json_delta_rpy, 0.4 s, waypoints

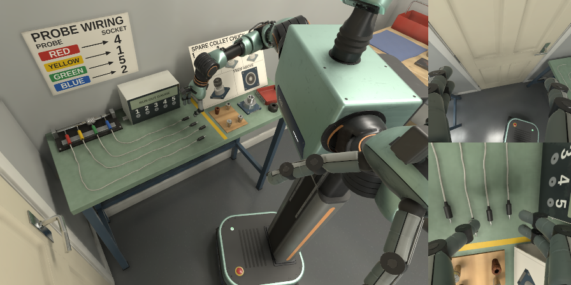R 367 -384 109, 24 -10 -97, 45 -87 20, 55, tips 0 -37 146, 12 35 146, -12 35 146. L 285 384 615, 71 18 -68, 22 -97 -3, 126, tips 0 75 145, 12 -74 147, -12 -74 147. Base. Camera 421 481 883, -13 -64 -76, -99 12 6

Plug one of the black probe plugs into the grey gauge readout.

{"right": {"position": {"x": -3.5, "y": -4.5, "z": 0.1}, "rotation": {"roll": -0.2, "pitch": 0.5, "yaw": -0.2}, "thumb": {"thumb_x": 0.0, "thumb_y": 1.5, "thumb_z": -0.1}, "index": {"index_x": 0.0, "index_y": -0.2, "index_z": -0.1}, "middle": {"middle_x": 0.0, "middle_y": -0.3, "middle_z": -0.1}}, "left": {"position": {"x": -0.1, "y": 0.2, "z": -0.1}}, "base": {"forward": 0.0, "left": -0.1, "turn_left": 0.1}}
